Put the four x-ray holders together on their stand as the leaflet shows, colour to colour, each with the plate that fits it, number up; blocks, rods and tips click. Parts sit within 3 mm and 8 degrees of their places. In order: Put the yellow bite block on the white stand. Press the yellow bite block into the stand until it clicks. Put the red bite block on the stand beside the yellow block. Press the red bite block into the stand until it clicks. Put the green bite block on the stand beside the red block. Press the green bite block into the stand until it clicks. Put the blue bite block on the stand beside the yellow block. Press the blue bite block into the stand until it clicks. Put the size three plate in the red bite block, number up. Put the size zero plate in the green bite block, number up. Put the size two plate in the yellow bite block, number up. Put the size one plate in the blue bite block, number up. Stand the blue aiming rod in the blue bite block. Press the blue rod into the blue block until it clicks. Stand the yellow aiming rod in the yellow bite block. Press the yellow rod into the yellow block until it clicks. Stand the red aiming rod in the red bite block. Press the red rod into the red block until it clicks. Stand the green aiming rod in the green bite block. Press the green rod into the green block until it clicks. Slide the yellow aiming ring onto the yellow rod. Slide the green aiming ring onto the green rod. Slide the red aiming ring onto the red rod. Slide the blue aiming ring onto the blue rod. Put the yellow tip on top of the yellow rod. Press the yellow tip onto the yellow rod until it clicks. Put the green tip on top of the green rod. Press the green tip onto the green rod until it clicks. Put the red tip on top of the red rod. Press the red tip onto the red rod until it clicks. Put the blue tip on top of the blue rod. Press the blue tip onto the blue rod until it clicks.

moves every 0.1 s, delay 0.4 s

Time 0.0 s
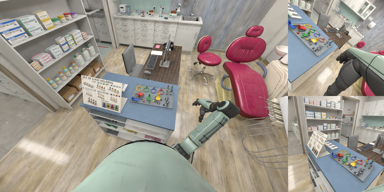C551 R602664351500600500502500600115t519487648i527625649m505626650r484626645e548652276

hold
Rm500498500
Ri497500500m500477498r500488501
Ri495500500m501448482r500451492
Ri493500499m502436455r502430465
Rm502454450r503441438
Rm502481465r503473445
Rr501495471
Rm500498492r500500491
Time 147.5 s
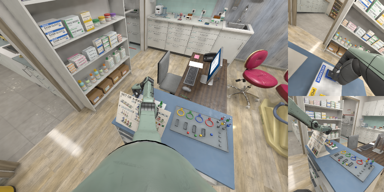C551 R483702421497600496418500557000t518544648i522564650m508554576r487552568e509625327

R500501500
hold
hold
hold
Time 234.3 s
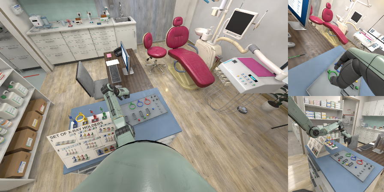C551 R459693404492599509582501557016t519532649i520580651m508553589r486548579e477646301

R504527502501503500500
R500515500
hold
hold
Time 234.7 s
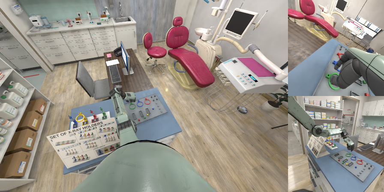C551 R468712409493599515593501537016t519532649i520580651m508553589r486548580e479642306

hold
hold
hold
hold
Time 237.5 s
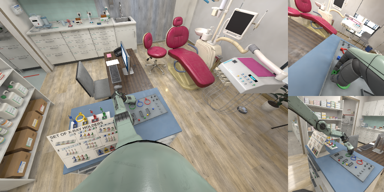C551 R468722411493599516594501534004t519539649i521571651m508552589r486548579e475633314

R498480500r500500497
R493470496
R488464492500500499500
R480462489t500505499m500500498r500501499
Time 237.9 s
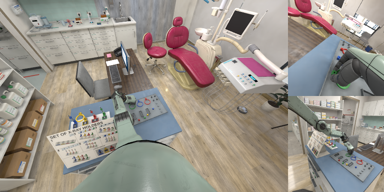C551 R467721411493599516594501534004t519539649i521570651m508553586r486549577e475634314

R471462485500501499500
R464465481
R460469479499501499500
R457473477498501499500
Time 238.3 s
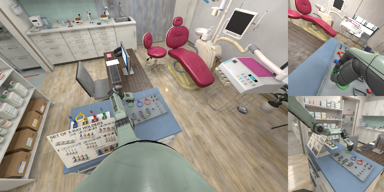C551 R462706408494598516594501534004t520539649i521570651m508553585r486549575e475640307

R456475476
R455479475499502499500
R454482475
R453484475499501499500
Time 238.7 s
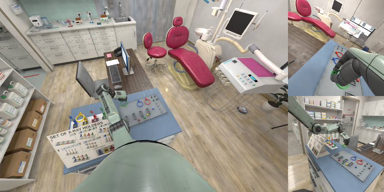C551 R446692399495599516595500533004t519539649i521570651m508553583r486549575e467639303

R453487474498501499500
R453490474
R455494475499501500500
R465501481499501500500
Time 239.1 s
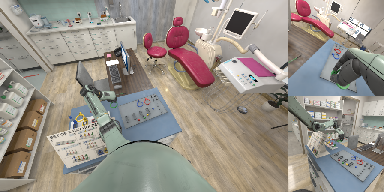C551 R426684388497599516595498531004t519539649i521570651m508553583r486549575e456635300

R478507488499501500500
R490508495
R498504499
hold
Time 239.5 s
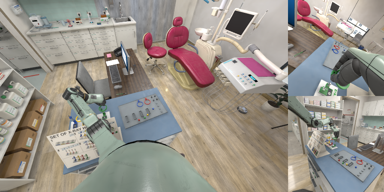C551 R408681377498599515596498529004t519539649i521570651m508553583r486549575e445627298

hold
hold
R501501500499502501500
R502502499499504502500
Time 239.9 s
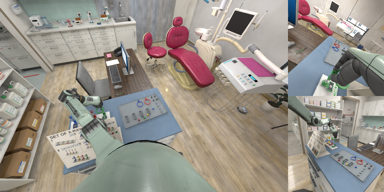C551 R405684375498599514596498529004t519539649i521570651m508553583r486549575e443626298

R502502500
R501503500
R500504500
R500505500t502505499
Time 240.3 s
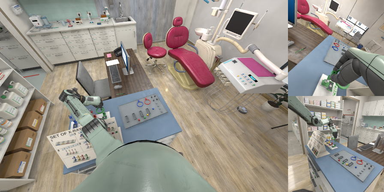C551 R405684375497599513597500526004t519539649i521570651m508553583r486549575e443626299

R500507500500501500500
R501509500
R501510500
R500510500
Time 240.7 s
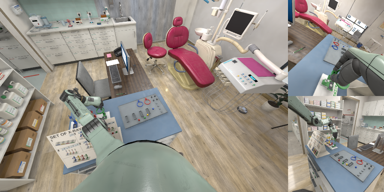C551 R406686375497599513597500525004t519539649i521570651m508553583r486549575e443625299

R500509500
R500507500
R500504500
hold
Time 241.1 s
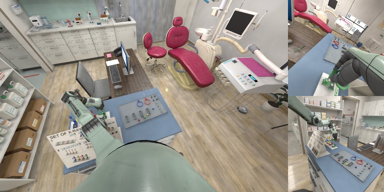C551 R406690375497599513597500524004t520539649i521570651m508553583r486549575e443624299

hold
R500499500500497500500
R500499500500495500500
R501500500500496500500
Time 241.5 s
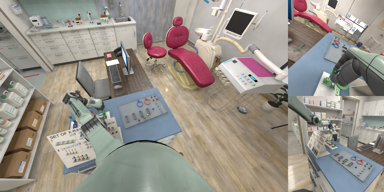C551 R406692375497599513597500524004t520539649i521570651m508553583r486549575e442624299

hold
R500500500
hold
Rt500504499i501497499
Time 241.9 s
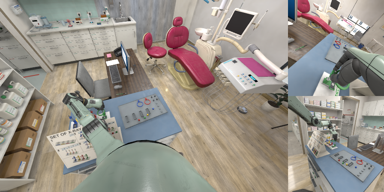C551 R406692375496599513596500529004t520539649i521570651m508553583r486549575e444627298

R500500500t500501500i500499500
R500501500t500499500i500501500
hold
R500501500t500499500i500501500
Rt500499500
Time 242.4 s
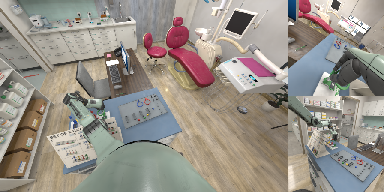C551 R406692375496599513596500529004t520539649i522570651m508553583r486549575e444627298

R500498500t500497500i499503500
R500489500t500494499i499507499m500500502r500500502
R501481500t500493500i499509499m500500503r500499503
R506478502t500496499r500499504
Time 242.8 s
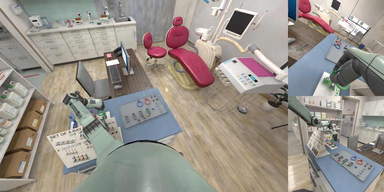C551 R406692375496599513596500529006t520537649i522572651m508553583r486549575e444627298

R513480505501500500500t500499500i500503500m499500503
R526487512t500501500r500500502
R539495518502499501500m500500503
R547500521502499501500m500500502
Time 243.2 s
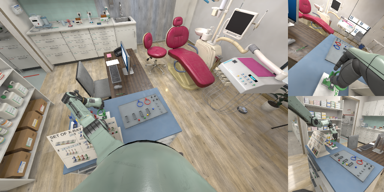C551 R406687376496599513596500530016t520531649i521579650m508553586r486549577e445628298

R549503522503500501500
R549504522503500501500
R549506521503499501500
R548507522503499501500
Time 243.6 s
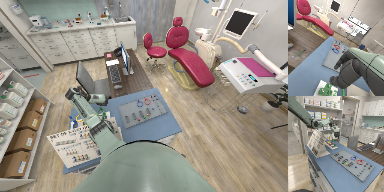C551 R419682382494599515595501531016t520531649i521581650m508552589r486549579e455636298

R548508522503499500500
R549508522503500500500
R549510521503500501500
R548511521504499501500
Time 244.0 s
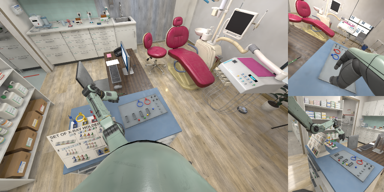C551 R440684392492598519595502532016t520531649i521581650m508552589r486549580e468643299

R547512521504499501500
R547513521
R547515521503500501500
R546517521503499501500
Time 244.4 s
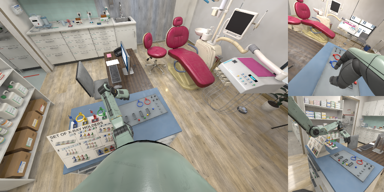C551 R461688402490597522595502533016t520531649i521581650m508552589r486549580e479647299

R546518520503499501500
R545521520503499501500
R542525519503500501500
R538530517503500500500
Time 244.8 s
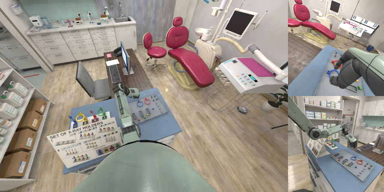C551 R482694412488596526594502534016t520531649i521581650m508552589r486549580e488648302

R531533514503500500500
R519530509
R508523503501500500500
R501512501
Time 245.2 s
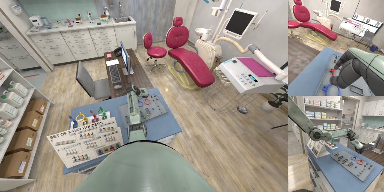C551 R501704421486595529594503535016t520532649i521581650m508552589r486549580e496646306

R498504500501500500500
hold
hold
R499506503
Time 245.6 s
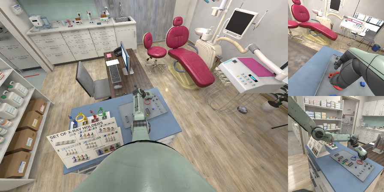C551 R508716424486594530594503535016t520532649i521581650m508552589r486549580e498644309

R498512506
R498515505
R498514502
R499509500
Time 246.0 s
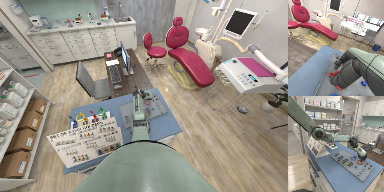C551 R508716425486594531594502535016t520532649i521581650m508552589r486549580e498643310

R500502500
Ri499500500
hold
Ri499499500
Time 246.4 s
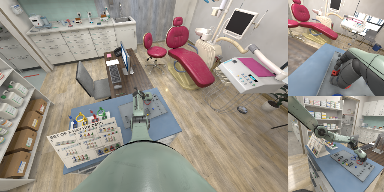C551 R507723426486594531594502535016t520532649i521581650m508552589r486549580e497639314

hold
Rt499504500i500496500
Rt500506500i501494500
Ri501493500
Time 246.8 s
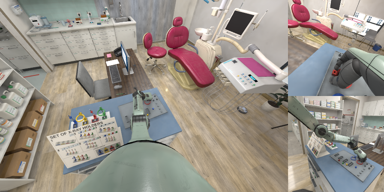C551 R507723427486594531594502535016t520532649i520580650m508552589r486549580e497639314

Rt500505500i501492500
Rt500505500i501492500
Rt500505500i501491499
Rt500505500i501491499
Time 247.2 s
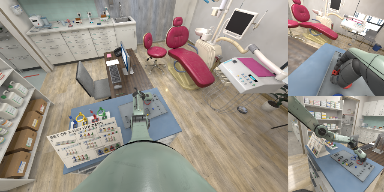C551 R507723426486594531594502535009t520537649i521577651m508552589r486549580e497639314

Rt500503499i501493498
Rm500500497r500500498
Rm500500496r500500497
R499496500r500500496
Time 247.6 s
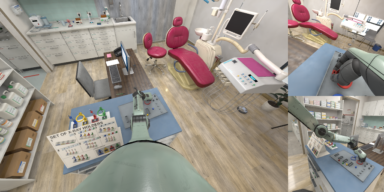C551 R508722427486594531594502535003t520540649i521572652m508552589r486549580e497639314

R499487499t500504499m500500497
R494476497
R484468494
R476466489
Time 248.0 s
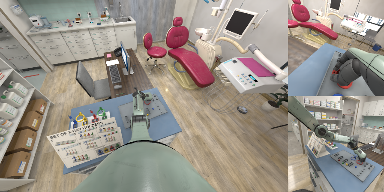C551 R507722426486594531594502535003t520539649i522570651m508552586r486549577e497640313

R468468485
R460472482500501499500
R455475481499501499500
R454479480
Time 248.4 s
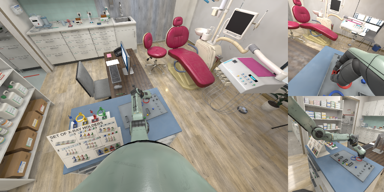C551 R501710423486594531594502535003t519539649i522570651m508553584r486549575e495645307

R454481480
R453483479499501500500t501505499m500500499r500501499
R451484478
R451486479
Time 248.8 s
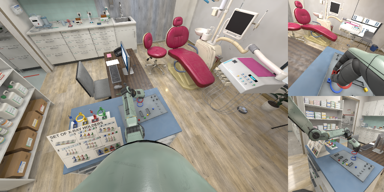C551 R483698415487594531594501534003t519539649i522570651m508553584r486549575e488649300

R451487479499500499500
R451488478499501499500
R451489478
R451490478
